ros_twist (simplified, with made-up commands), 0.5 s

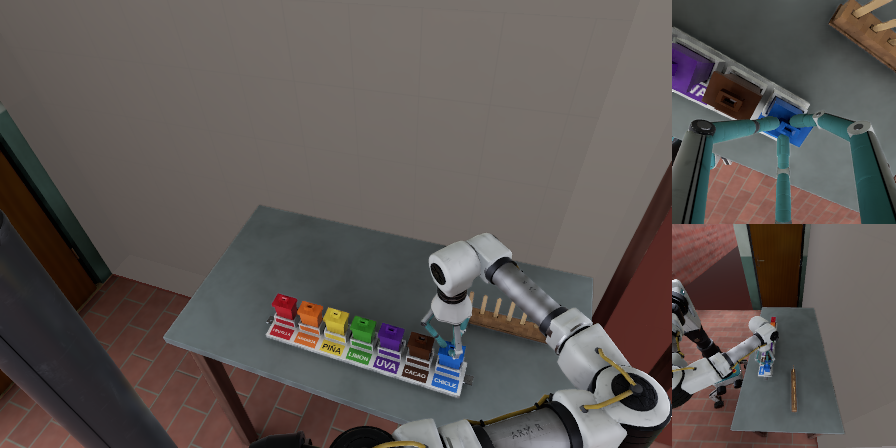R 405 -432 111, -1 -6 -100, -42 -90 6, 16, tips 0 -13 197, 13 7 199, -13 6 199. Base. Camera -189 -214 1131, 71 2 -70, -6 -99 -8

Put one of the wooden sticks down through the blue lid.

twist: {linear: {x: 0.127, y: -0.072, z: 0.068}, angular: {x: 0.05, y: 0.00, z: 0.00}}
gripper: {position: 0.029}
thumb: {thumb_x: 0.000, thumb_y: -0.014, thumb_z: 0.002}
index: {index_x: 0.007, index_y: 0.004, index_z: 0.000}
middle: {middle_x: -0.012, middle_y: 0.008, middle_z: 0.002}
cmd_vel: {linear: {x: 0.000, y: 0.000}, angular: {z: 0.000}}
